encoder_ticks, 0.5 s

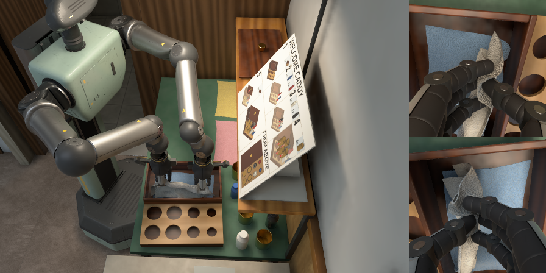R joints 112 29 -120 120 -64 8 62, 439 -126 896, -1 1 -100, -44 90 2, 0, tips 0 -11 143, 23 -6 142, 0 7 148, -23 -2 144. L joints 104 -11 -120 61 -68 28 -79, 583 -75 898, -1 0 -100, 45 -89 -1, 0, tips 0 14 143, 23 8 143, 0 -4 148, -23 7 143. Torso joints 703. Base. Camera 908 -696 2065, -28 55 -78, 89 45 0
3324,2376,686,3415,1322,2141,2751,0,0,-11,143,23,-6,142,0,7,148,-23,-2,144,3231,1921,684,2738,1279,2365,1144,0,0,14,143,23,8,143,0,-4,148,-23,7,143,703,0,0,2048

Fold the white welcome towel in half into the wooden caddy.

3308,2358,689,3413,1326,2126,2768,0,0,2,137,23,-6,142,0,-7,142,-23,-5,143,3224,1952,691,2784,1287,2335,1158,0,0,2,138,23,8,143,0,9,142,-23,7,143,703,0,0,2048
